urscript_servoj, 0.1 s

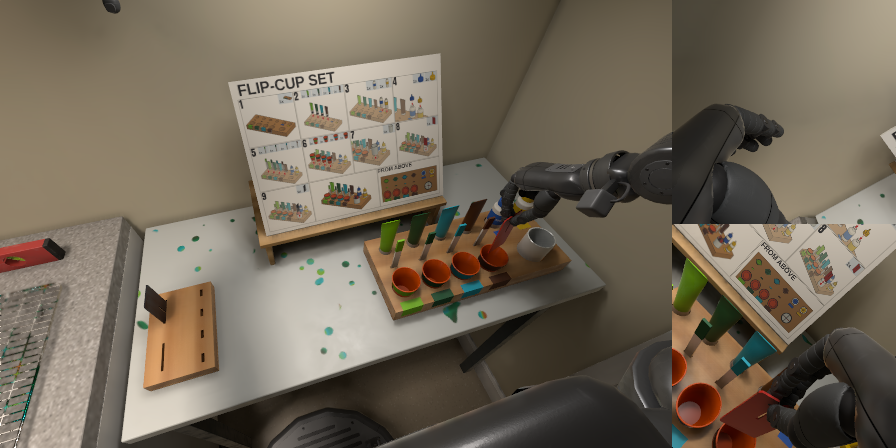R joints 69 111 -78 127 88 -40 4, 319 -432 202, 4 1 -100, 97 24 4, 0, tips 15 41 124, 23 52 126, 7 53 125, -10 43 56, -22 42 51. L joints 106 12 -55 61 56 -104 38, 581 91 513, 0 0 -100, -100 0 0, 96, tips 15 12 123, 21 -106 124, 4 -106 125, -13 -107 122, -28 -104 102. Torso joints 351. Base. Head -17 50. Camera 69 -25 618, 61 -19 -77, -29 -96 0
servoj([1.2123, 1.9299, -1.3656, 2.2083, 1.5413, -0.7019, 0.0716]) # right
rq_move(255) # right
set_thumb([0.015, 0.041, 0.124]) # right
set_index([0.023, 0.052, 0.126]) # right
set_middle([0.007, 0.053, 0.125]) # right
set_ring([-0.010, 0.043, 0.056]) # right
set_little([-0.022, 0.042, 0.051]) # right
servoj([1.8551, 0.2162, -0.9531, 1.0692, 0.9811, -1.8210, 0.6628]) # left
rq_move(0) # left
set_thumb([0.015, 0.012, 0.123]) # left
set_index([0.021, -0.106, 0.124]) # left
set_middle([0.004, -0.106, 0.125]) # left
set_ring([-0.013, -0.107, 0.122]) # left
set_little([-0.028, -0.104, 0.102]) # left
set_torso([0.351])
set_base([0.000, 0.000, 0.0000])
set_head([-0.2979, 0.8717])

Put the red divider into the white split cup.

servoj([1.2304, 1.9720, -1.3849, 2.0784, 1.6226, -0.6960, -0.0088]) # right
set_thumb([0.018, 0.059, 0.116]) # right
set_index([0.021, 0.042, 0.121]) # right
set_middle([0.006, 0.046, 0.121]) # right
set_ring([-0.010, 0.044, 0.056]) # right
set_little([-0.021, 0.042, 0.051]) # right
set_base([0.000, 0.000, 0.0002])
set_head([-0.2975, 0.8705])
